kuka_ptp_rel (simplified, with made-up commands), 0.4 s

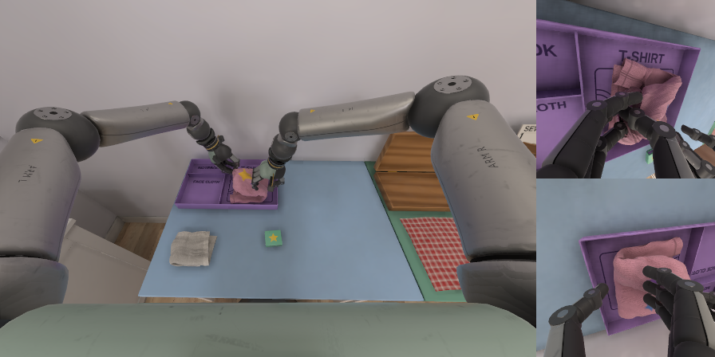R joints 99 16 -117 93 -50 4 80, 559 10 873, 11 24 -96, 2 97 25, 49, tips 0 -34 145, 23 33 147, 0 33 147, -23 33 147. L joints 92 28 -115 67 -51 28 -135, 649 147 857, -1 -40 -91, -2 -91 40, 0, tips 0 -1 141, 23 13 140, 0 -10 150, -23 12 141. Torso joints 732. Base. Head 0 52. Camera 132 1 1452, 62 0 -79, 0 -100 0

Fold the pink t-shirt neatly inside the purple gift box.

R: PTP_REL {A1 -0.68, A2 -0.72, A3 -0.32, A4 -0.92, A5 -0.05, A6 -0.27, A7 -0.22}
R: GRIP(40.3)
R: SET_thumb({thumb_x 0.0, thumb_y 5.5, thumb_z -0.1})
R: SET_index({index_x 0.0, index_y -5.4, index_z -0.1})
R: SET_middle({middle_x 0.0, middle_y -5.0, middle_z -0.5})
R: SET_ring({ring_x 0.0, ring_y -5.4, ring_z -0.1})
L: PTP_REL {A1 -0.01, A2 -0.01, A3 -0.01, A4 -0.05, A5 0.00, A6 0.03, A7 -0.02}
